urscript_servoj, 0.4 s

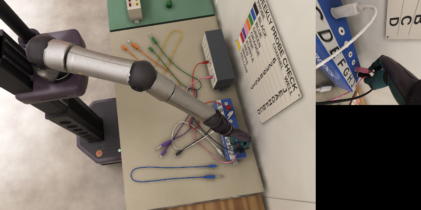R joints 24 90 -2 39 63 -12 -112, 751 -385 103, 8 -71 -70, 100 10 1, 1, tips 14 36 124, 16 58 126, 6 45 62, -10 43 56, -22 42 51. Torso joints 930. Base. Camera 422 -490 1168, 0 33 -94, 99 -14 -5
servoj([0.4210, 1.5789, -0.0306, 0.6867, 1.0909, -0.2029, -1.9551])
rq_move(254)
set_thumb([0.014, 0.036, 0.124])
set_index([0.016, 0.058, 0.126])
set_middle([0.006, 0.045, 0.062])
set_ring([-0.010, 0.043, 0.056])
set_little([-0.022, 0.042, 0.051])
set_torso([0.930])
set_base([0.000, 0.000, 0.0000])

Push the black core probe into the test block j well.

servoj([0.4171, 1.6081, -0.0432, 0.6593, 1.1283, -0.1957, -1.9816])
rq_move(255)
set_thumb([0.020, 0.073, 0.105])
set_index([0.024, 0.021, 0.104])
set_ring([-0.010, 0.042, 0.056])
set_base([0.000, 0.000, 0.0001])
